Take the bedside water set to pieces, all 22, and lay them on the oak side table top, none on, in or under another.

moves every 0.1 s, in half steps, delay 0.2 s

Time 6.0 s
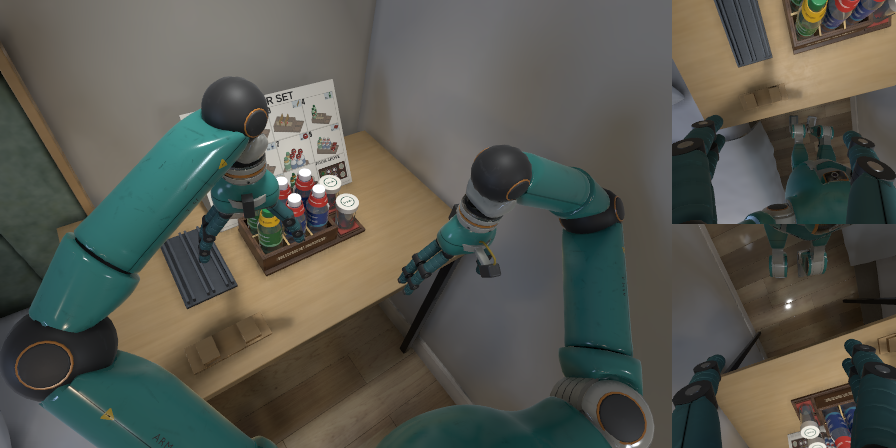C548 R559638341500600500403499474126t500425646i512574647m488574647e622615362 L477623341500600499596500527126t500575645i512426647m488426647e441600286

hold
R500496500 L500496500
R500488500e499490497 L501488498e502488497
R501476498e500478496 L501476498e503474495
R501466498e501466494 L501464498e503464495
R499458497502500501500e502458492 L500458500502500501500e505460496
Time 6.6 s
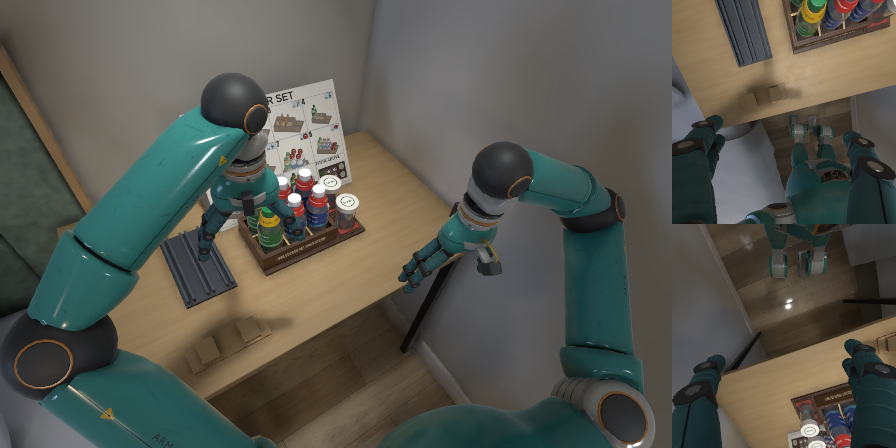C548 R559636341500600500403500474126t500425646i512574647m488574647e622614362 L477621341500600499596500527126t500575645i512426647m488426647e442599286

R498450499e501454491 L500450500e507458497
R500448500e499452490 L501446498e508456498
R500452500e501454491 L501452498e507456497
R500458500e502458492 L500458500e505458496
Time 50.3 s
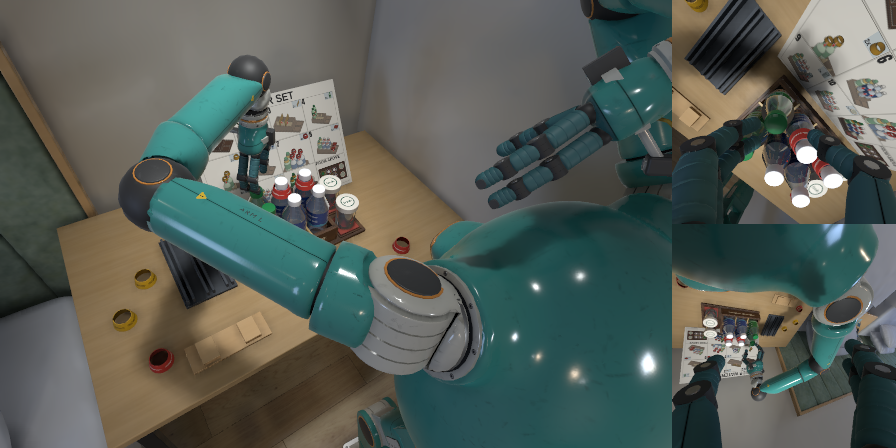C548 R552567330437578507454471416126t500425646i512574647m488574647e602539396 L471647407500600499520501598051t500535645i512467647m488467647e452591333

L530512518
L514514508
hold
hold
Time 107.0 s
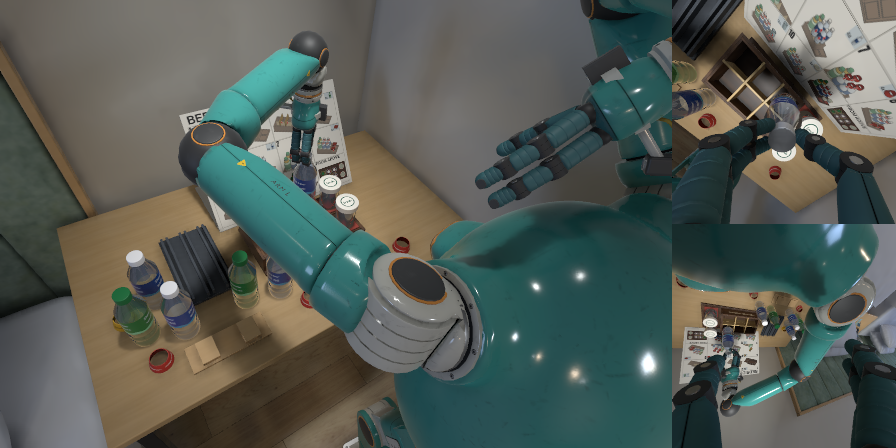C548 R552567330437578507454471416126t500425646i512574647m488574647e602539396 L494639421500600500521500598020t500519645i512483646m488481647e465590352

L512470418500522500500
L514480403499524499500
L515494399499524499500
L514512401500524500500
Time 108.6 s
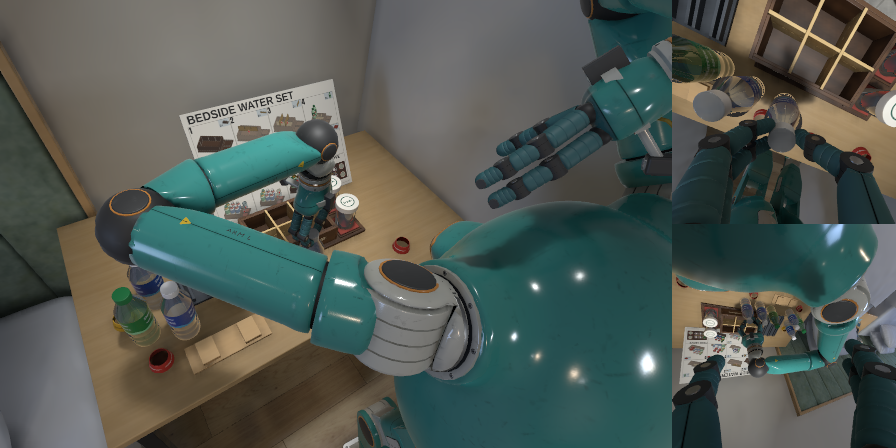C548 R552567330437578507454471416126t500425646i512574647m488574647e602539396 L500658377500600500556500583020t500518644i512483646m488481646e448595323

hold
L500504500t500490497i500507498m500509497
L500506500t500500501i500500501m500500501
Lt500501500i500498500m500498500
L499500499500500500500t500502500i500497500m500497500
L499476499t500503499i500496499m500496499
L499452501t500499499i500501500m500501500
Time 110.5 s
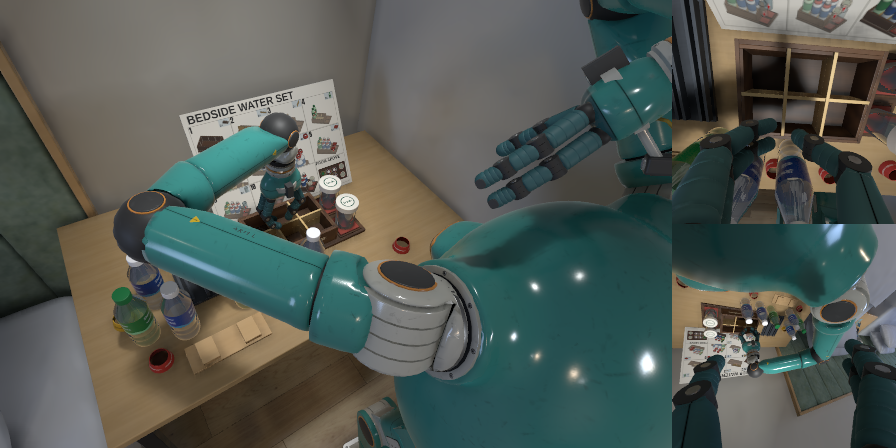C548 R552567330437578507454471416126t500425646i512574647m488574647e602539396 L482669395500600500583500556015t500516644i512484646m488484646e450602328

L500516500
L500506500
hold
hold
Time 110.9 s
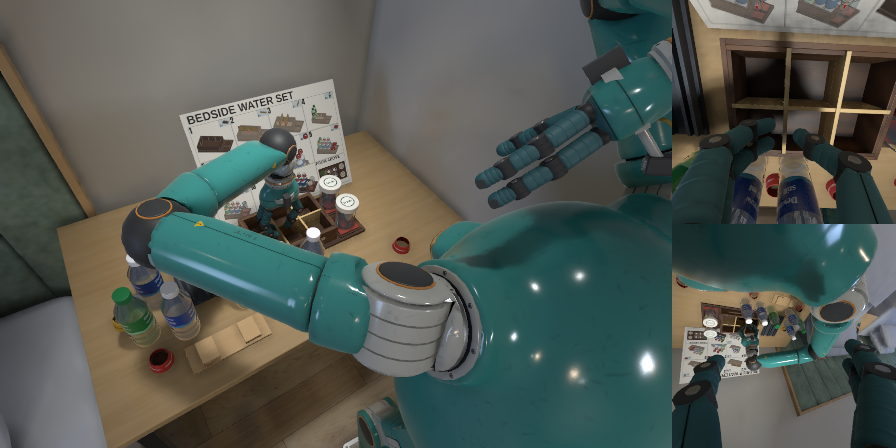C548 R552567330437578507454471416126t500425646i512574647m488574647e602539396 L481676395500600500584500555019t500519646i512483647m488482647e450605329

L500518500499500499500t500498500i500501500m500501500
L503534500t500499500
L504540501t500496498i500503499m500503499
L504530501t500499500i500501500m500501500
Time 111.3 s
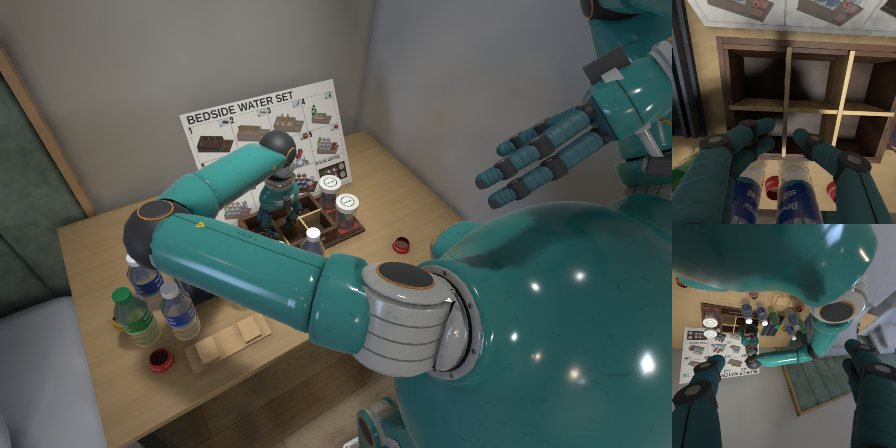C548 R552567329437578507454471416126t500425646i512574647m488574647e602539396 L481679395500600500584500555018t500518646i512483647m488482647e451606329

L501516501m500501500
L500506500t500501501
hold
Lt500496500i500504500m500504500
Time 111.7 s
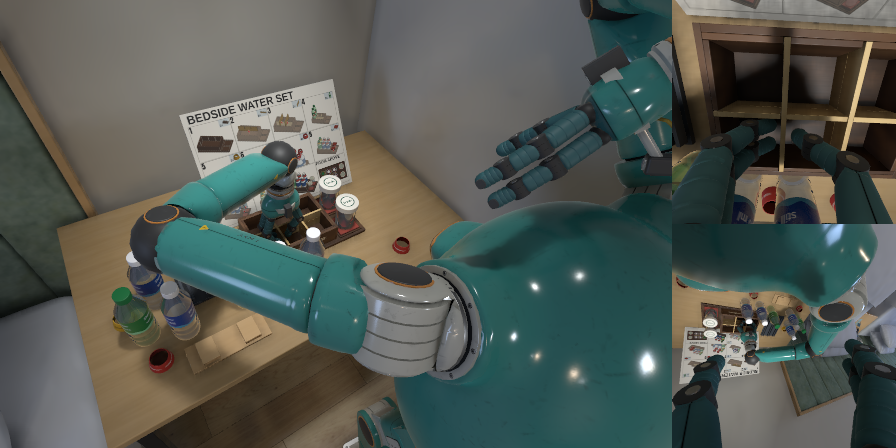C548 R552567330437578507454471416126t500425646i512574647m488574647e602539396 L482684396500600500584500555016t500517645i512484646m488484646e451609330

Lt500495500i500505500
Lt500495500i500505500m500505500
Lt500495500i500505500m500505500
Lt500495500i500505500m500505500
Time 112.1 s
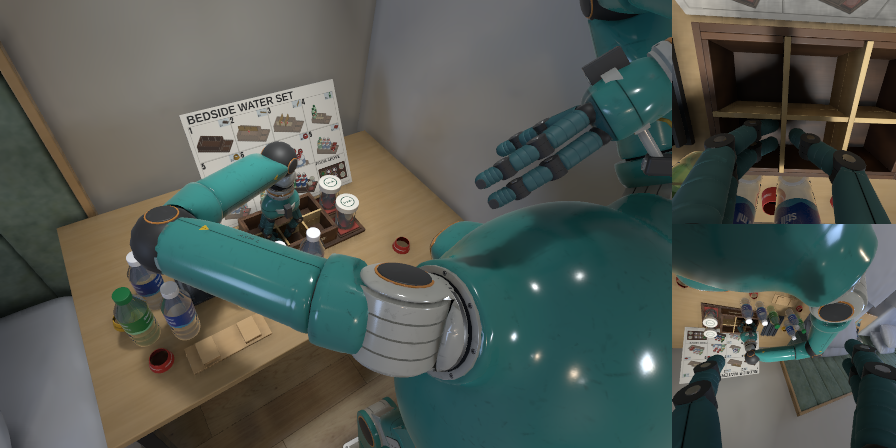C548 R552567330437578507454471416126t500425646i512574647m488574647e602539396 L482684396500600500584500555009t500513646i512487647m488487646e451610330

Lt500495500i500505500m500505500
Lt500498499i500502499m500502499
Lt500494496i500505497m500504497
Lt500490495i500508496m500507496
Lt500490495m500508497
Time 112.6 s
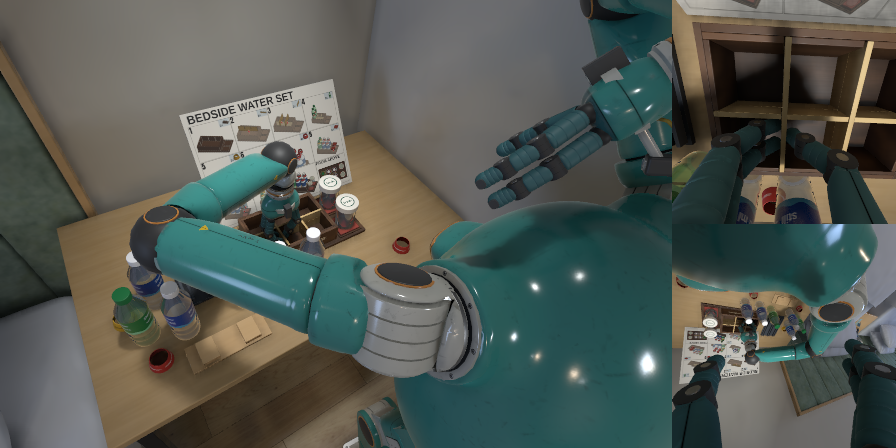C548 R552567330437578507454471416126t500425646i512574647m488574647e602539396 L482684396500600500584500555002t500509646i512490647m488490647e451610330

hold
L500496500
L500474500i500508497
L500450500
L500432500
L503424500
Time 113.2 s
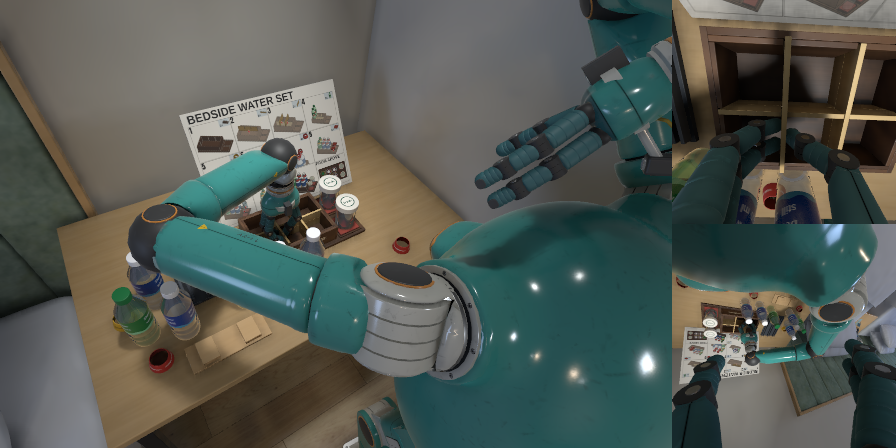C548 R552567330437578507454471416126t500425646i512574647m488574647e602539396 L482681395500600500584500555000t500508645i512491646m488491646e451609329

L513432501500502500500
L526448505501506499500
L554458510503512494500
L581464516505518491500
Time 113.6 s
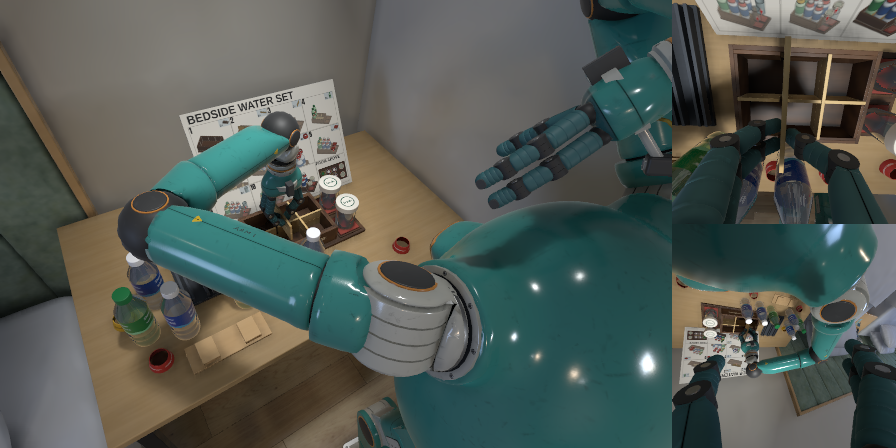C548 R552567329437578507454471416126t500425646i512574647m488574647e602539396 L484666396500600500584500554000t500508645i512491646m488491646e450602329

L598476518505522489500
L605486520504522487500e527504550
L607494521504522487500
L608500519504524487500
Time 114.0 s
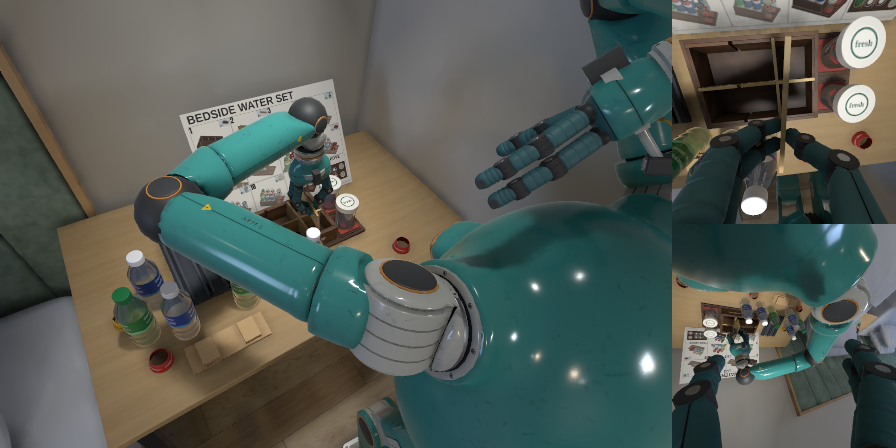C548 R552567330437578507454471416126t500425646i512574647m488574647e602539396 L502659399508600503591492541000t500508645i512491646m488491646e453601335

L608508519504524487500
L607510521504524487500
L607512521504524487500
L605516520502524486500
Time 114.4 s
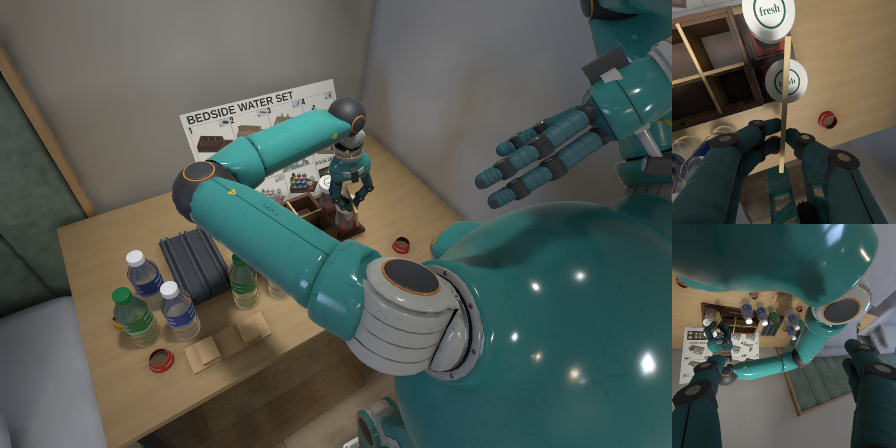C548 R552567330437578507454471416126t500425646i512574647m488574647e602539396 L525660404517598504595482525000t500508645i512491646m488491646e461604348

L605520520502524486500
L604524521502522486500
L604528521501522487500
L602532520501522487500
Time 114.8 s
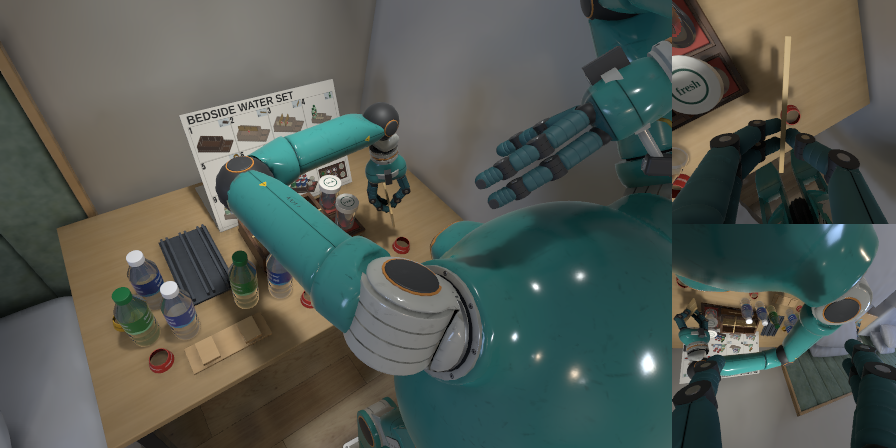C548 R552567330437578507454471416126t500425646i512574647m488574647e602539396 L549663409528596501596472507000t500508645i512491646m488491646e473610360

L601538518501522487500
L595546518501520487500
L585554517500518489500
L571560515500516492500
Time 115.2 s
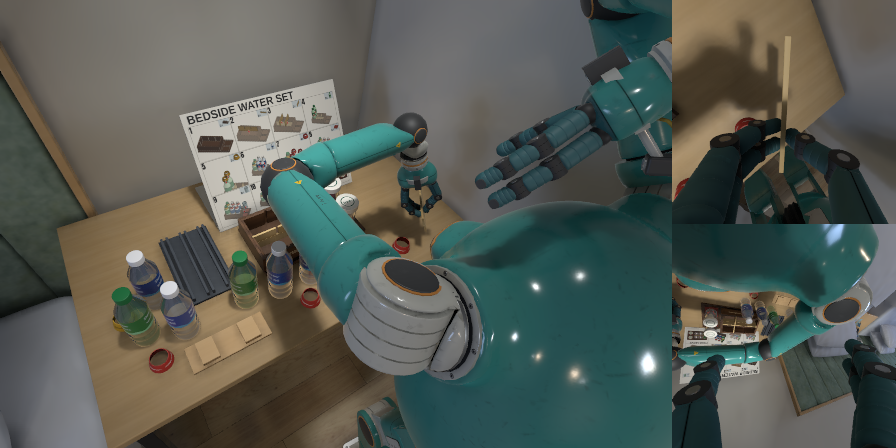C548 R552567330437578507454471416126t500425646i512574647m488574647e602539396 L571671413536593496593464491000t500508645i512491646m488491646e489617369

L546558510500510494500
L523550505501504496500
L509538503
L501526499500500500500
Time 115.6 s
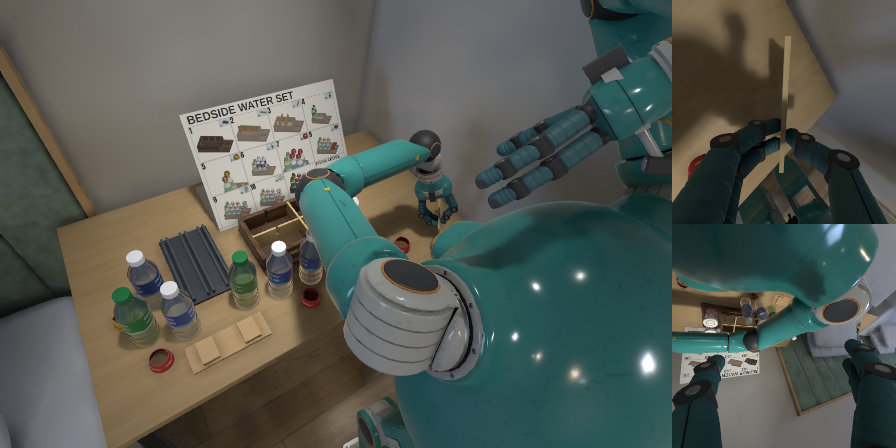C548 R552567330437578507454471416126t500425646i512574647m488574647e602539396 L584683416541591491589458482000t500508645i512491646m488491646e503625372

L500512500
hold
hold
hold
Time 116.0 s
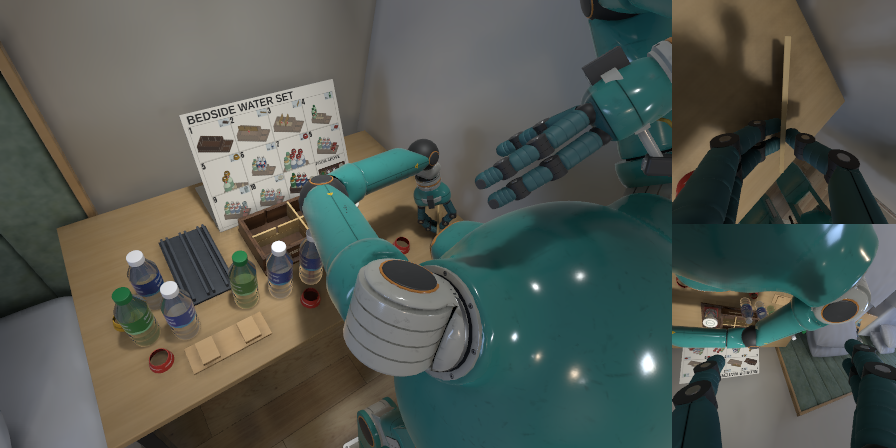C548 R552567330437578507454471416126t500425646i512574647m488574647e602539396 L585688416541591491589458482000t500508645i512491646m488491646e505628372

L500502500t500496498i500504498m500504498
Lt500501500i500501500m500501500
Lt500501500i500498500m500498500
L500502500t500502500i500497500m500497500
L493506502t500503500i500496500m500496500
L486512503t500509500i500492500m500492500
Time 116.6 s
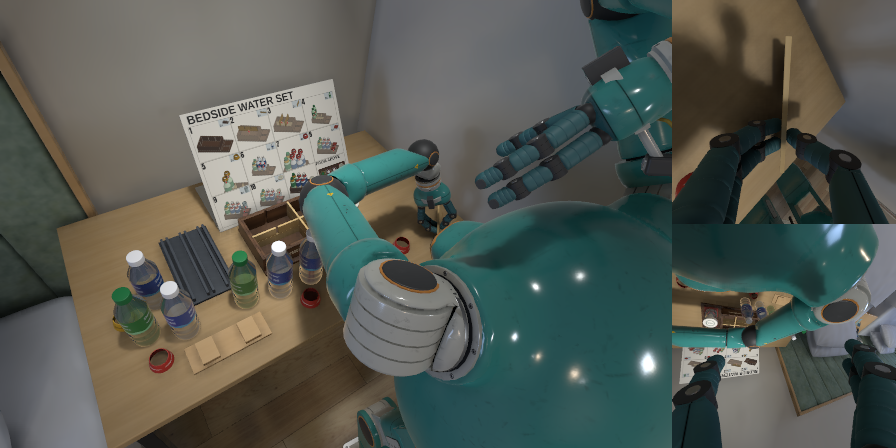C548 R552567330437578507454471416126t500425646i512574647m488574647e602539396 L585688416541591491589458482003t500510645i512490647m488490647e505628372

L483510503t500511500i500490500m500490500
L483506503t500509500
L482496505
L482488505
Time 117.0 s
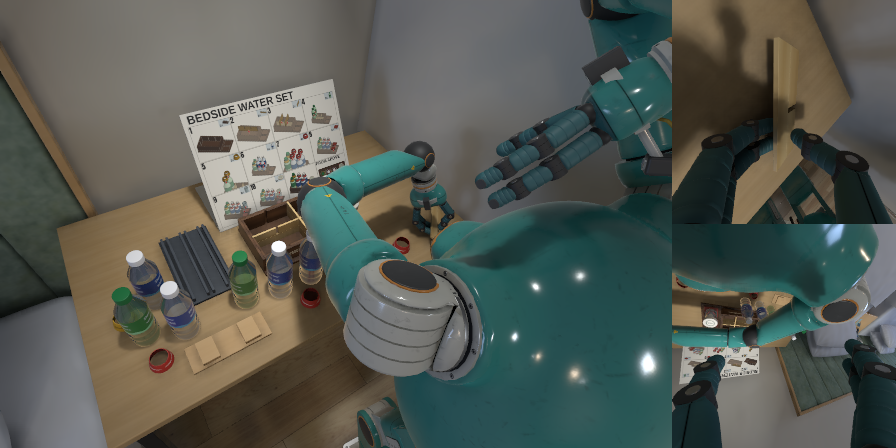C548 R552567330437578507454471416126t500425646i512574647m488574647e602539396 L583690416541591491589458482018t500518645i512483647m488483646e504629371

L487476502
L493466499501500499500
L484456496501496501500
L466450495502490504500t500499500i500501500
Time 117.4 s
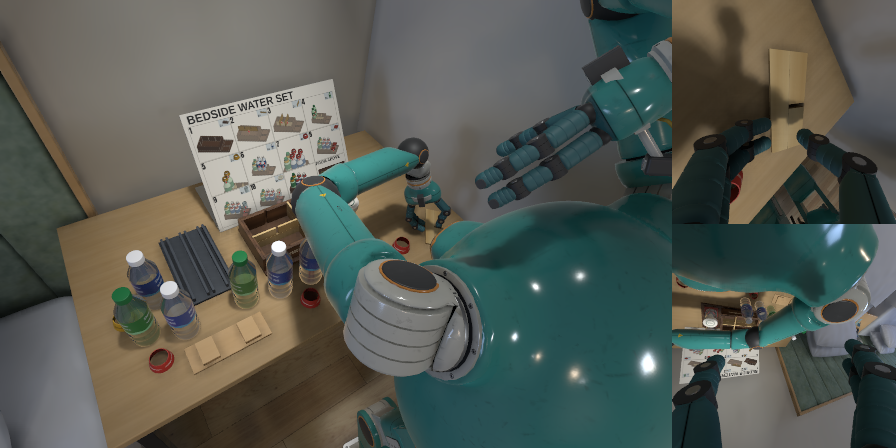C548 R552567330437578507454471416126t500425646i512574647m488574647e602539396 L579688417541591491589458482027t500523645i512478647m488478646e501627371

L440448490502484510500m500501500
L420452488500480511500
L409458486499476513500t500496499i500503499m500503499
L405466484500474514500t500499500i500502500m500502500
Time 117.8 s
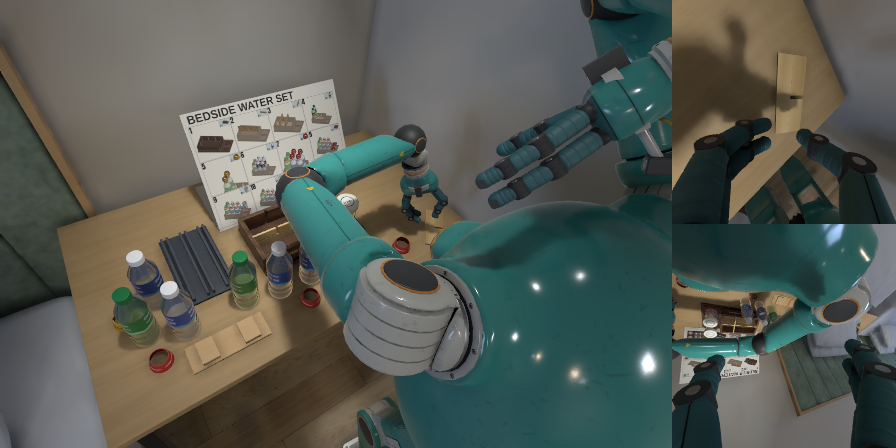C548 R552567330437578507454471416126t500425646i512574647m488574647e602539396 L572677416538592496591461488027t500522645i512479647m488478646e493621369

L402472484499474516500t500497499i500502499
L402476484498474514500t500500501i500501501m500501501
L401482486498474514500t500497500i500502500m500501500
L401486486496472516500t500500501i500501501
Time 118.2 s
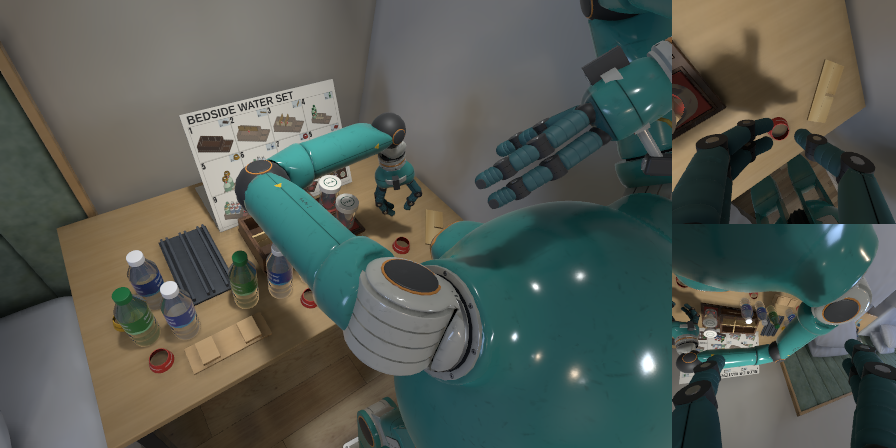C548 R552567330437578507454471416126t500425646i512574647m488574647e602539396 L551670413529596503596471505022t500520645i512481646m488481646e478614362

L403488486495472514500m500501500
L401492486495472514500t500501500
L401498486495474514500
L399504487493474516500
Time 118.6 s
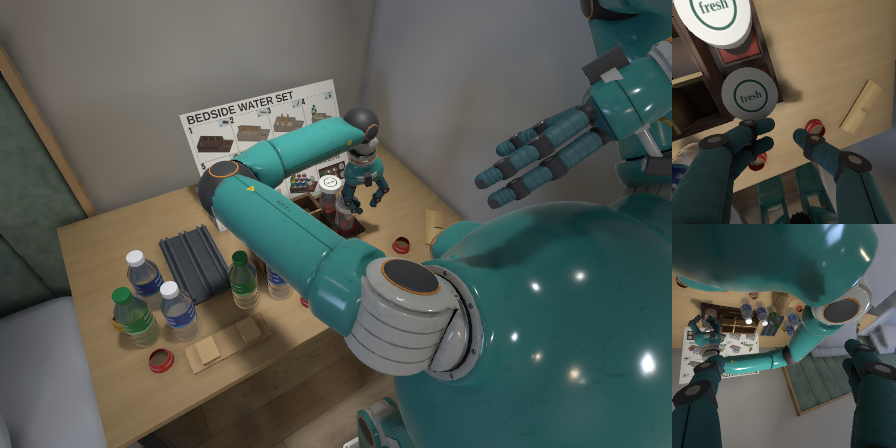C548 R552567330437578507454471416126t500425646i512574647m488574647e602539396 L529666409518598505595482526020t500519646i512482647m488481646e466608353

L402512487493474516500
L412520488493476513500
L429530491495482509500
L449536493496486507500
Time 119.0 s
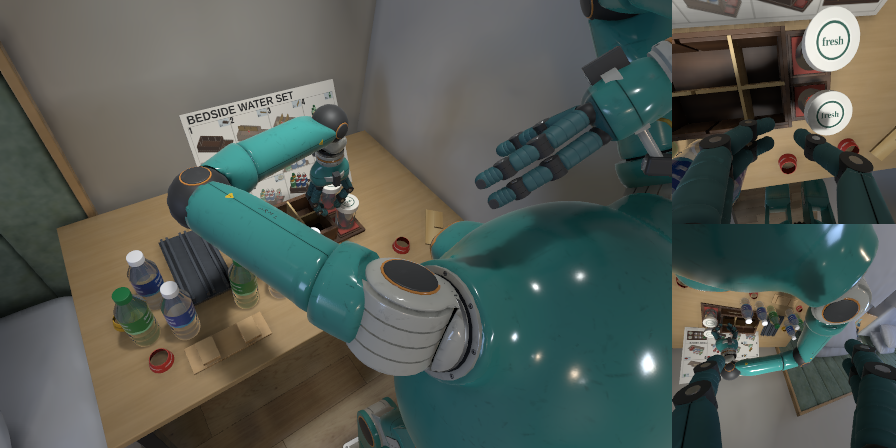C548 R552567330437578507454471416126t500425646i512574647m488574647e602539396 L507667406506600503589493545020t500519645i512482647m488482647e459605345

L473536497497492506500
L489528500
L497516500
L500506500
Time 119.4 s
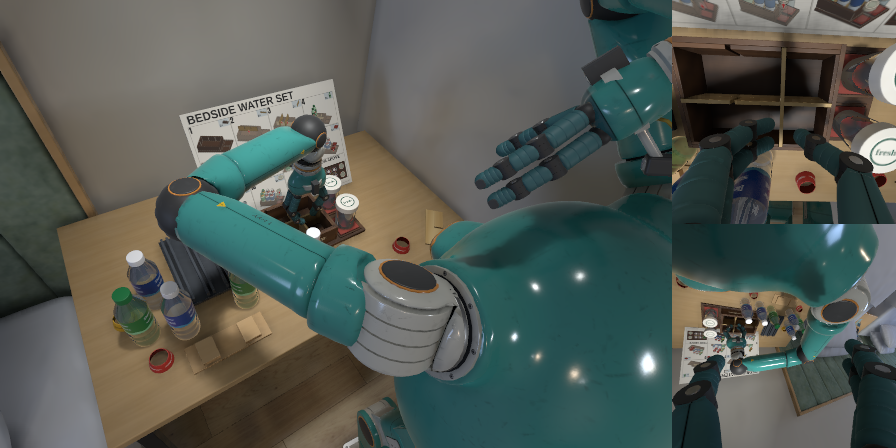C548 R552567330437578507454471416126t500425646i512574647m488574647e602539396 L496674404500600500584500554020t500519645i512482647m488482647e457607341

hold
hold
L500516500i500502500m500501500
L501534501500498500500t500496499i500504499m500503499
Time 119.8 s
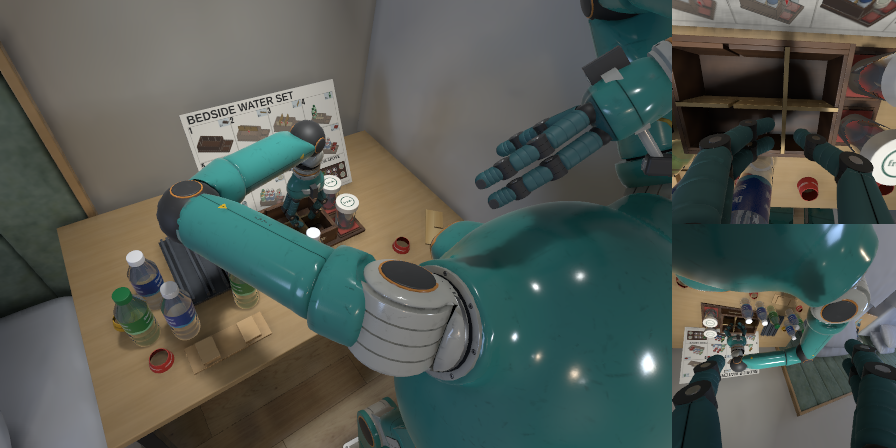C548 R552567330437578507454471416126t500425646i512574647m488574647e602539396 L495676404500600500584500555020t500519645i512482647m488482647e457608341

L501540501t500498500i500502500m500502500
L500532500t500497499i500503499m500503499
L500516500t500501500i500499500m500499500
L500506500t500500501i500499500m500500501
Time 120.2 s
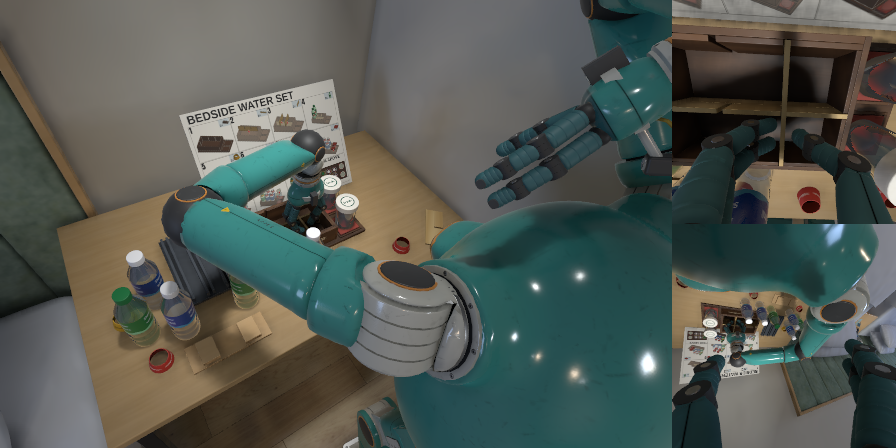C548 R552567330437578507454471416126t500425646i512574647m488574647e602539396 L495683404500600500583500555016t500517645i512485647m488484646e458611341

Lm500500501
Lt500497500i500504500m500503500
Lt500495500i500505500m500506500
Lt500495500i500505500
Lt500495500i500505500m500505500
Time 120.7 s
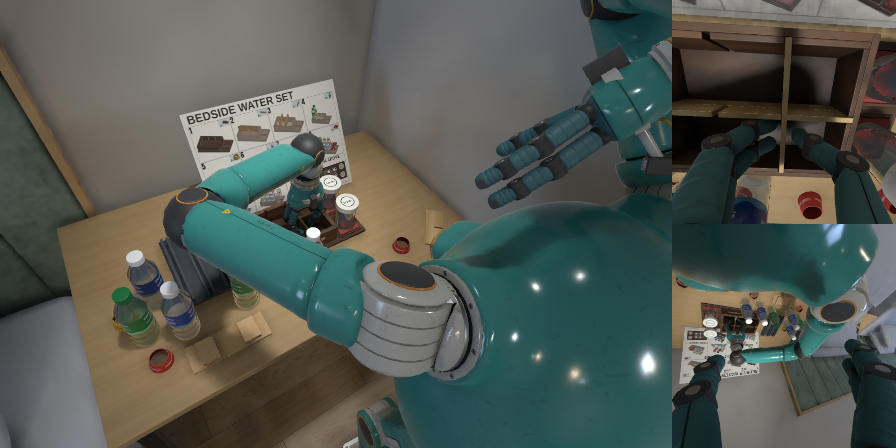C548 R552567330437578507454471416126t500425646i512574647m488574647e602539396 L495684405500600500583500555015t500516646i512485647m488485647e458612341

Lt500495500i500505500m500506500
Lt500495500i500502500m500506500
Lt500499500m500502500
Lt500496498i500504498m500504498
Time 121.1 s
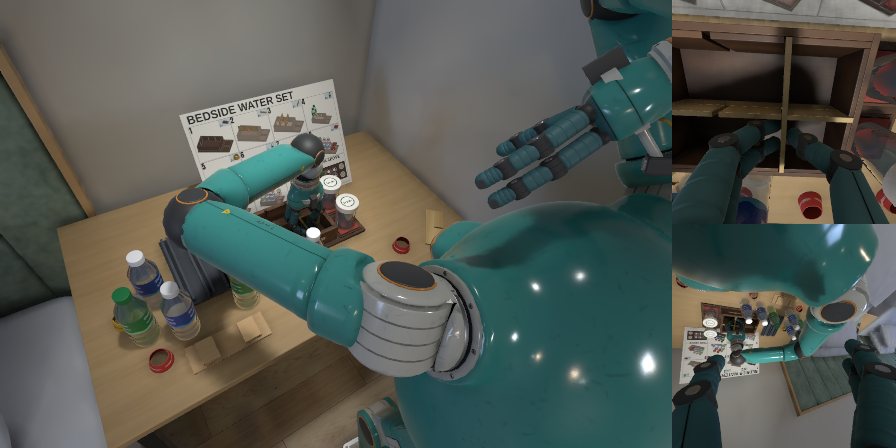C548 R552567330437578507454471416126t500425646i512574647m488574647e602539396 L495684404500600500583500555003t500510646i512490647m488490647e458612341

Lt500492496i500508497m500507496
Lt500489495i500510496m500510495
Lt500490495i500509496
L501494501t500490495i500509496m500510496
L501472501
L501448501
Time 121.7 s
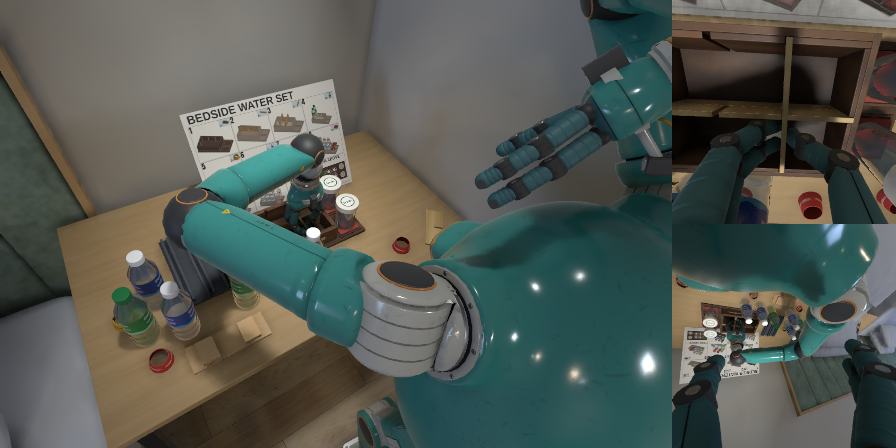C548 R552567330437578507454471416126t500425646i512574647m488574647e602539396 L495684404500600500583500555000t500509645i512491647m488491647e458612341

L500430500
L501424501
L510436510500498497500
L520452519501496496500
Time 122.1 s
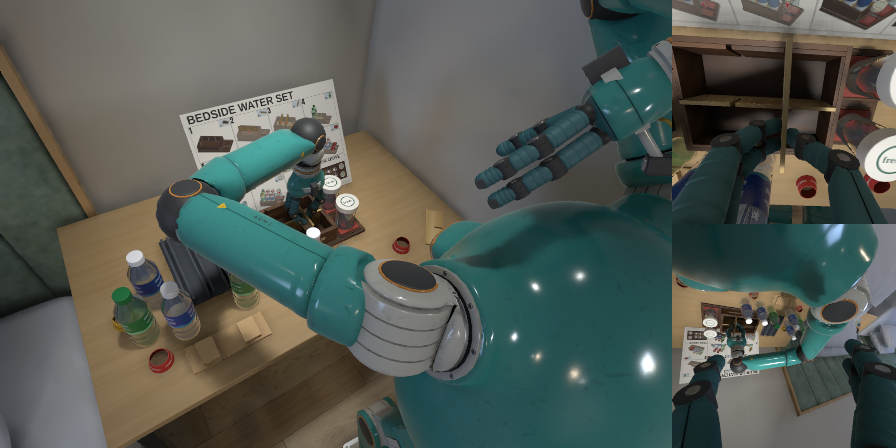C548 R552567329437578507454471416126t500425646i512574647m488574647e602539396 L495673404500600501583500555000t500509645i512491647m488491647e457607341

L539460537504490493500
L557462556507484490500
L571470567508482488500
L576478571510482490500
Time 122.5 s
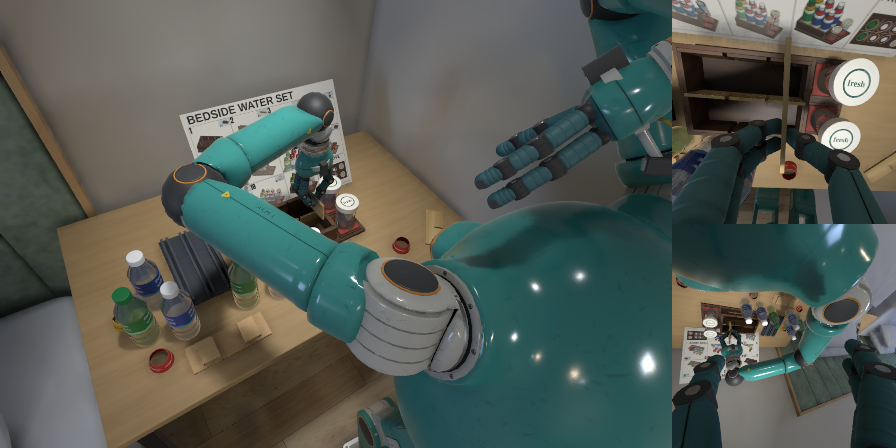C548 R552567330437578507454471416126t500425646i512574647m488574647e602539396 L502662411504600503580495560000t500509645i512491647m488492647e459603345

L576486571511482488500
L576492571512482487500
L576500571512482490500
L577504573512480490500
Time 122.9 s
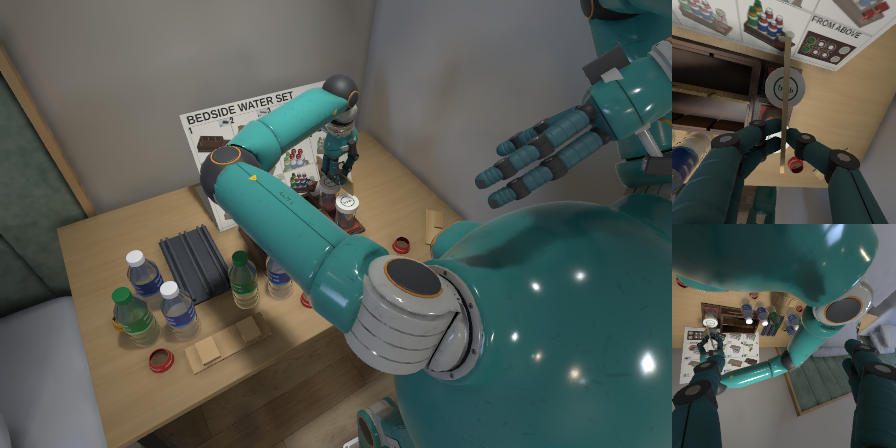C548 R552567330437578507454471416126t500425646i512574647m488574647e602539396 L518658426512599511570484569000t500509645i512491647m488492647e469603357

L576512571512480490500
L576520571514482491500
L574528570514482491500
L573536569514482491500
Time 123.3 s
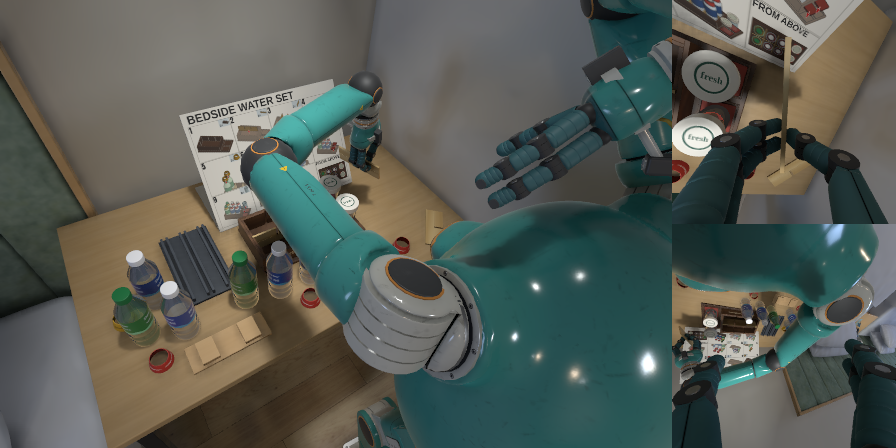C548 R552567330437578507454471416126t500425646i512574647m488574647e602539396 L535659442517596521558473577000t500509645i512491647m488492647e482606367

L567550563514484491500
L558562555514486494500
L545574543510488495500
L532576530508492497500
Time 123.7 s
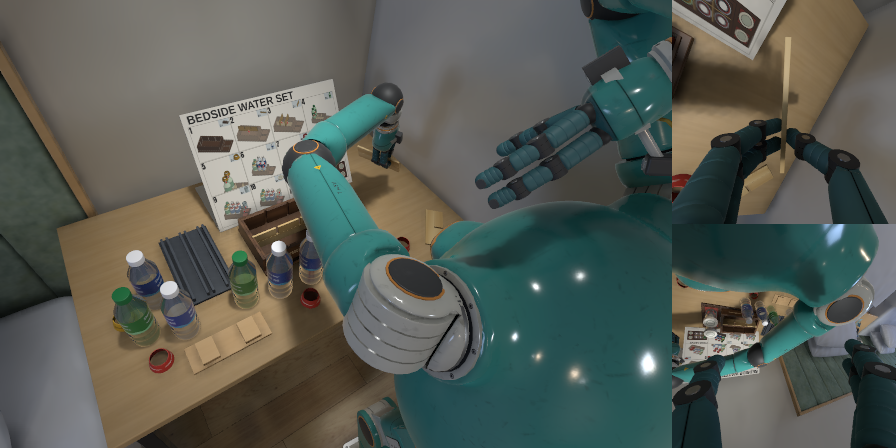C548 R552567330437578507454471416126t500425646i512574647m488574647e602539396 L550668457520593532546462580000t500509645i512491647m488492647e498611374

L516568518506494500500
L506556508503498500500
L500540503
L500526500
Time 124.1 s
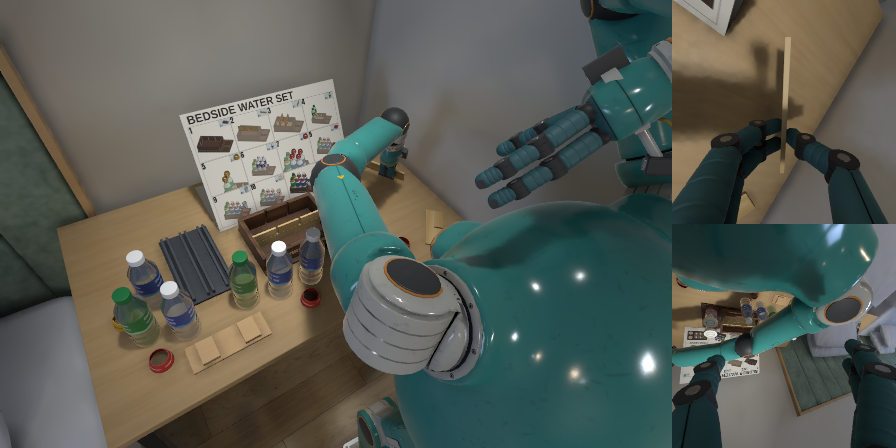C548 R552567330437578507454471416126t500425646i512574647m488574647e602539396 L556683463519591537541458581000t500509645i512491647m488492647e510619376

L500512500
L500504500
hold
hold
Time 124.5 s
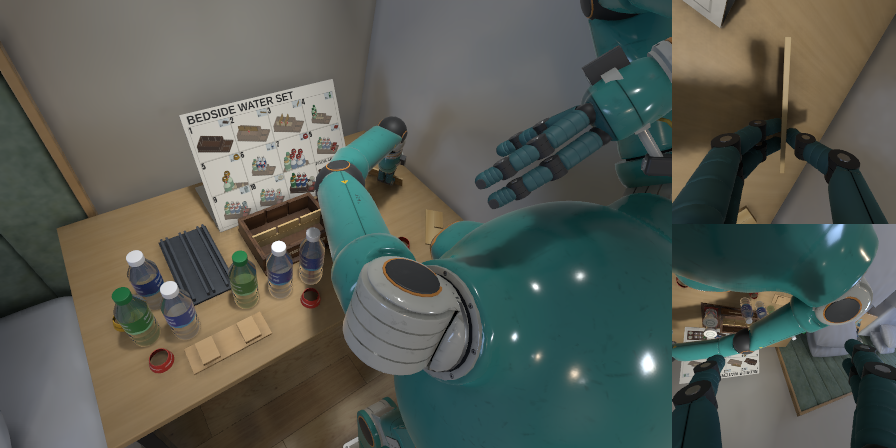C548 R552567330437578507454471416126t500425646i512574647m488574647e602539396 L556688463519591537541458581000t500509645i512491647m488492647e512622376

L500502500t500492497i500507498m500507497
Lt500497499i500502499m500502499
Lt500501500i500499500m500499500
L500502500t500502500i500498500m500498500
L497506494t500503500i500497500m500497500
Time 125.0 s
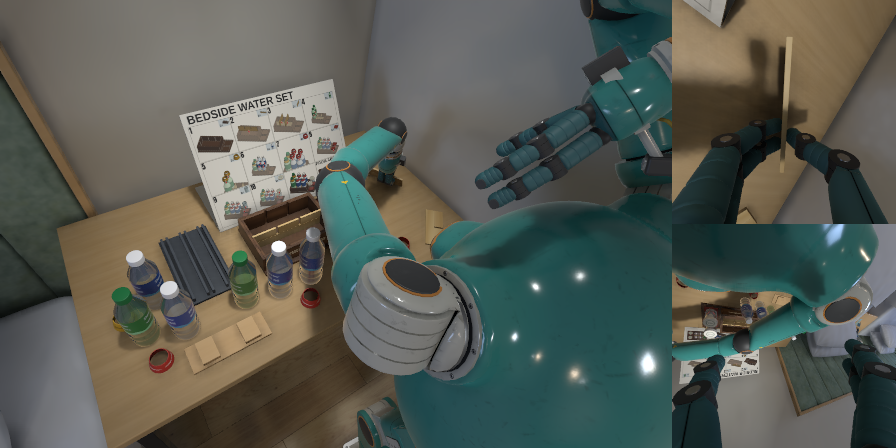C548 R552567330437578507454471416126t500425646i512574647m488574647e602539396 L556688463519591537541458581001t500509646i512491647m488491647e512622375

L494510489t500504500i500496500m500496500
L491510483t500512500i500489500m500488500
L491506483
L491498483
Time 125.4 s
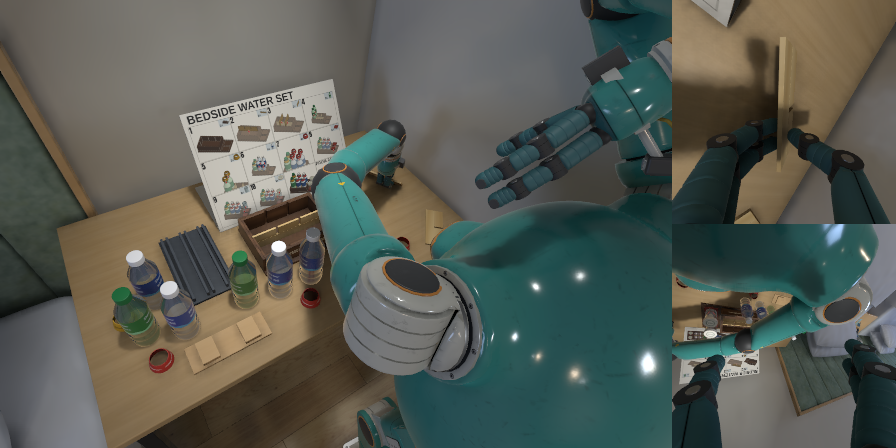C548 R552567330437578507454471416126t500425646i512574647m488574647e602539396 L555690462519591537541458581009t500514646i512487647m488487647e510623375

L492488485m500497500
L494480489
L497470494500498500500
L490458493499494501500
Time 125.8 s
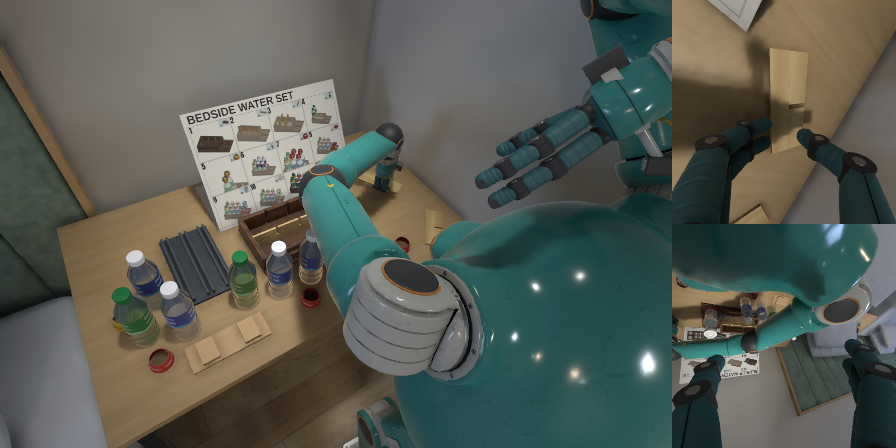C548 R552567330437578507454471416126t500425646i512574647m488574647e602539396 L553689458519591538541458581028t500523646i512478647m488478647e505623373

L478448482496490502500t500499500i500501500m500501500
L455444466492482503500
L436446451489472503500m500502500
L425454443486466503500t500499500
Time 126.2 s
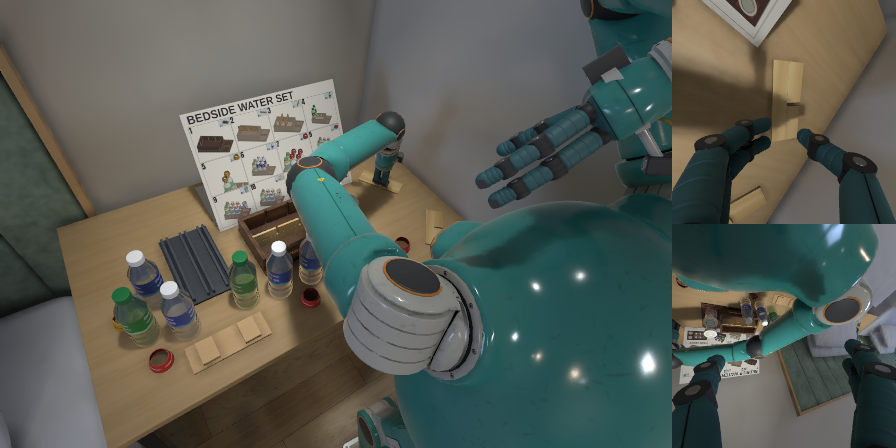C548 R552567330437578507454471416126t500425646i512574647m488574647e602539396 L550679455516591537537460584027t500523646i512479647m488478647e499619373

L419462440485464505500i500501500
L419470440483464503500t500498500
L419476440483464500500t500499500m500502500
L420484439483464500500t500496499i500503499m500504499
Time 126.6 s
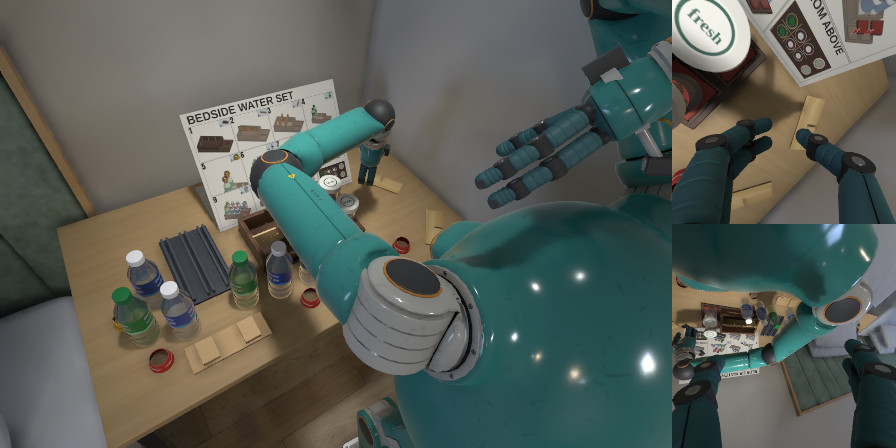C548 R552567330437578507454471416126t500425646i512574647m488574647e602539396 L533669443505595531515469594025t500522646i512479647m488480647e485612368

L419486440483464500500t500499500i500501500m500501500
L420490441484464499500t500497499i500503499m500503499
L418494439483464498500t500500501i500501500m500499500
L419500440484466496500m500499500
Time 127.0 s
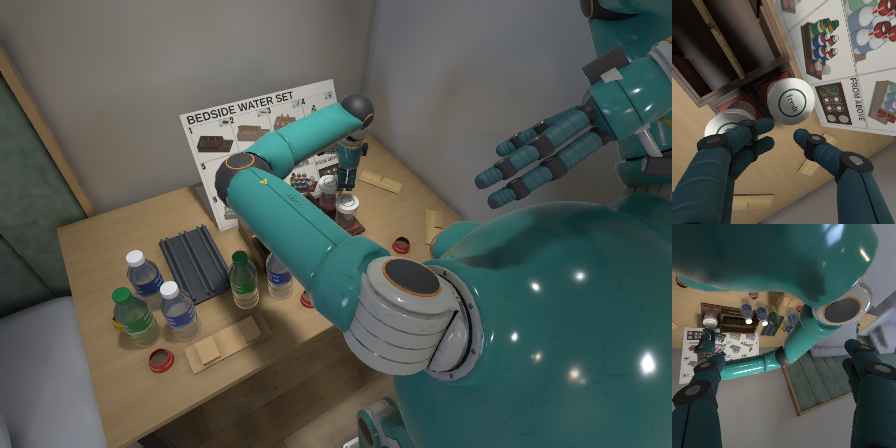C548 R552567330437578507454471416126t500425646i512574647m488574647e602539396 L516666429498598520489480597021t500519645i512481646m488482647e473609360

L418502442484464496500t500501500m500499500
L420512441484464493500e456492448
L422520443486466495500
L435530452489472495500
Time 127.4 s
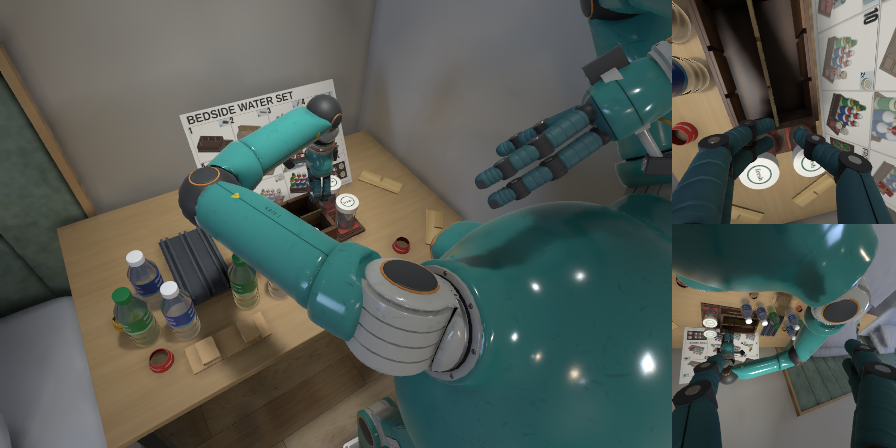C548 R552567330437578507454471416126t500425646i512574647m488574647e602539396 L498666416497600508463491593020t500519646i512482646m488482647e462607349

L451534465491478495500
L470538480494488497500
L487534490
L499520499500498500500
